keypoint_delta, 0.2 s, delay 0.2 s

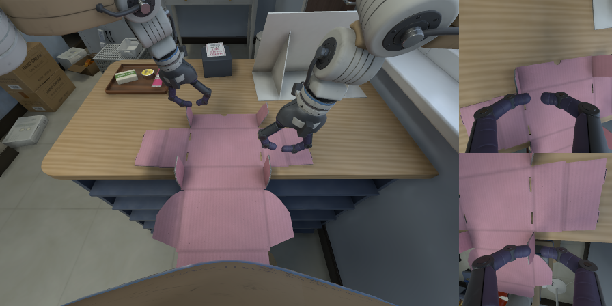R 117 363 266, -20 98 4, 98 20 -7, 14, tips 0 -15 130, 0 15 131. L -104 366 434, 21 97 15, 98 -20 -10, 14, tips 0 16 129, 0 -15 131. Base. Head 0 54. Camera 1310, 0 82 58, 100 0 0

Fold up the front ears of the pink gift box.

R491497574503500523513499526t500501499i500500500 L448512435496490544505489542t500500500i500499500 B500500500
